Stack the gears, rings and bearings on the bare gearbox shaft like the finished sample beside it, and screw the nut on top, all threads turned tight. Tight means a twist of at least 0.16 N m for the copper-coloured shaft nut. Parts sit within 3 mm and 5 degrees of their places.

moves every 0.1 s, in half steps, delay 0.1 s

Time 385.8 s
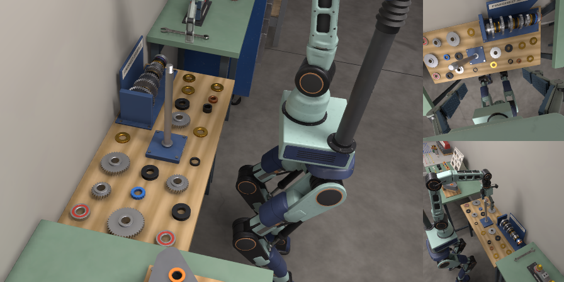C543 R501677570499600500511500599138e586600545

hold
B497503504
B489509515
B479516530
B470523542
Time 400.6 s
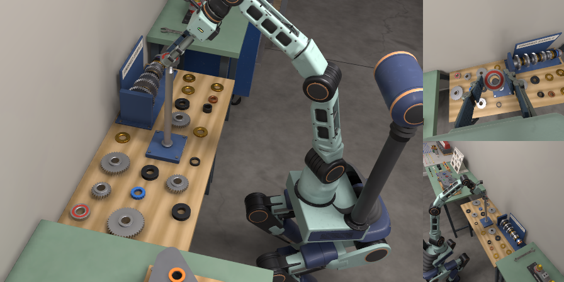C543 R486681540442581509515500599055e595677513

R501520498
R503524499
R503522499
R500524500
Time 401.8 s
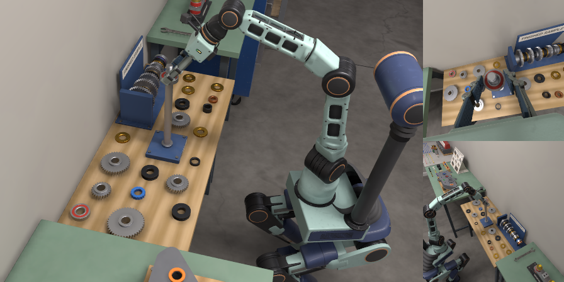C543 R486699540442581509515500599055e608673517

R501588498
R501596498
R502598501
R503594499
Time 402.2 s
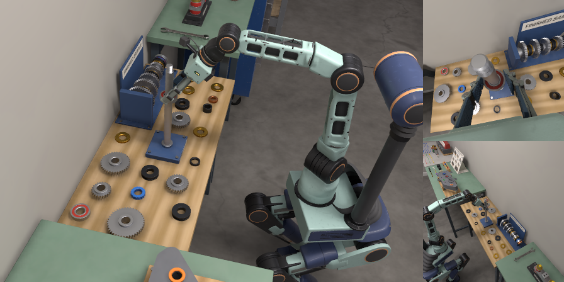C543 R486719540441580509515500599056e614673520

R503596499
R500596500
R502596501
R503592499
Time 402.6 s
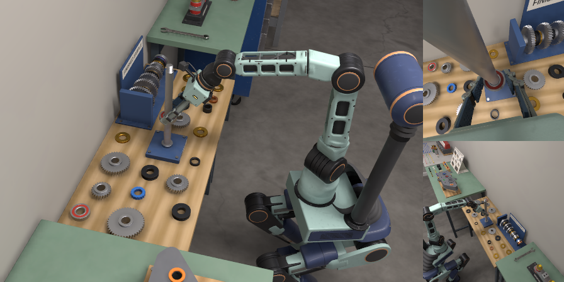C543 R486743540441580509515500599056e613673520

R503582499
R501570498
R501556498
R501540498
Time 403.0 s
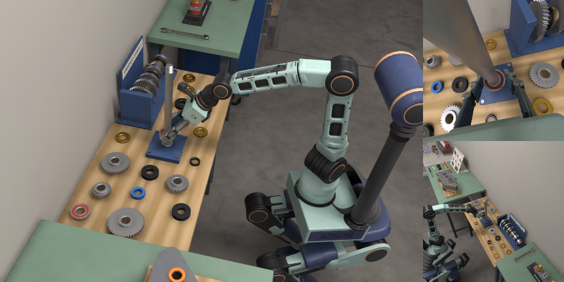C543 R486759540441580510515499599056e609673517

R501528498
R501514498e490502489
hold
hold
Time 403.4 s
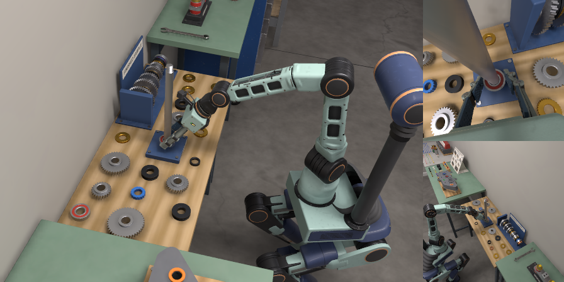C543 R486765540441580510515500599056e606674515

hold
R501504498499500497516
hold
R500502500
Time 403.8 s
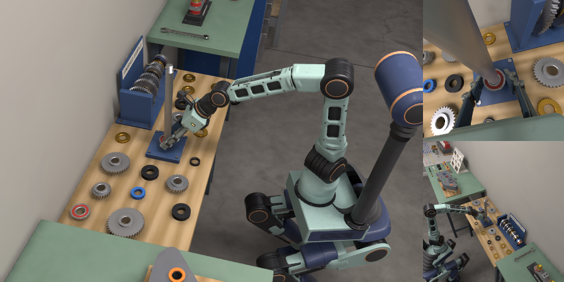C543 R486766539442581509515500599061e606674514

hold
hold
hold
R504492500499500502540
R512478497499500502540
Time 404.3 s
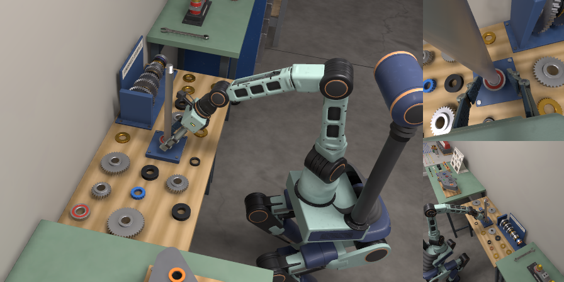C543 R486766540442581509515500599072e605674514

R525466485500500500540
R533464469500498500540
R533472445500498500535
R527488422
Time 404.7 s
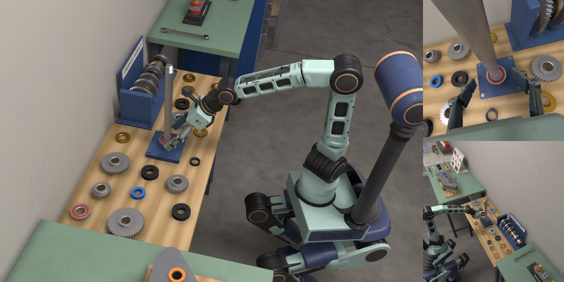C543 R491760536441580509515500599104e614673521

R518506407500498500500
R508518400500494500500
R497522396500490500500
R483520396500488500500
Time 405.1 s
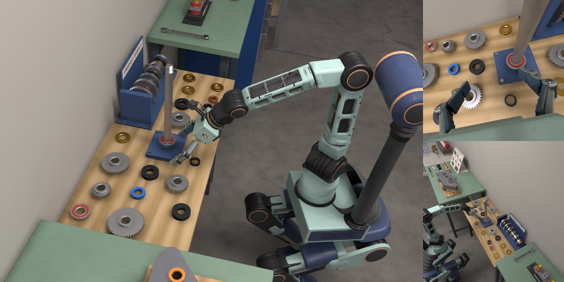C543 R495760517441580508512500599125e618672523

R473512400500484500500
R464508400498480499500
R455504401498476499500
R446500405500472500500
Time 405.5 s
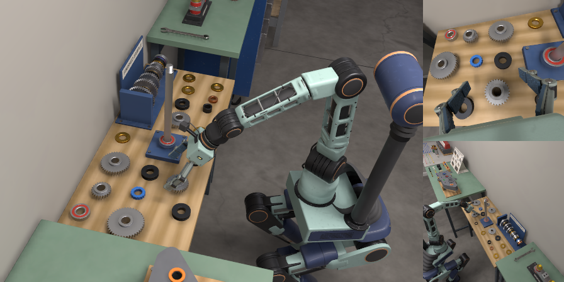C543 R490763494441580501501500600125e610673513

R442494412500470500500
R435492413498470499500
R435494418497472501500
R438494421499474502500
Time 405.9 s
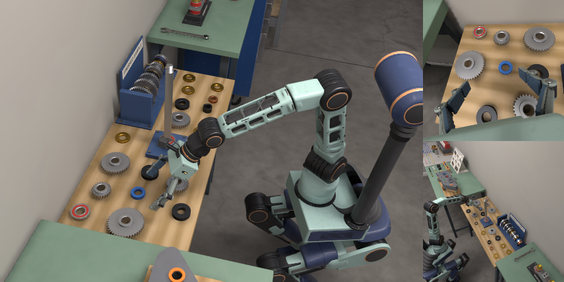C543 R477762474443581489480500598125e598677502

R443496428499478502500
R455500441499484502500
R465504457499490502500
R474508470
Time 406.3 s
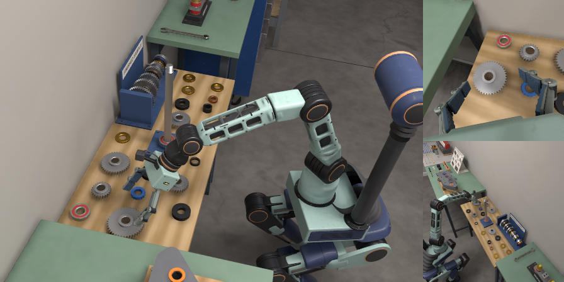C543 R464762457446581479463500593125e583684496

R485510484
hold
hold
R500498500
